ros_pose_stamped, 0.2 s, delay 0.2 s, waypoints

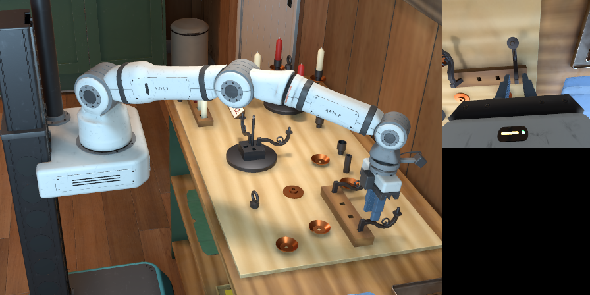R 657 -454 93, -6 0 -100, 1 -100 -1, 26. Base. Camera -6 -1535 998, 22 83 -52, 97 -24 3
pose: {position: {x: 0.6567, y: -0.4542, z: 0.0928}, orientation: {x: -1.000, y: -0.005, z: 0.028, w: 0.003}}
gripper: {position: 0.0256}
base: {forward: 0.0000, left: 0.0000, turn_left: 0.000}

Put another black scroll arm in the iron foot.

pose: {position: {x: 0.6567, y: -0.4542, z: 0.0778}, orientation: {x: -1.000, y: -0.005, z: 0.028, w: 0.003}}
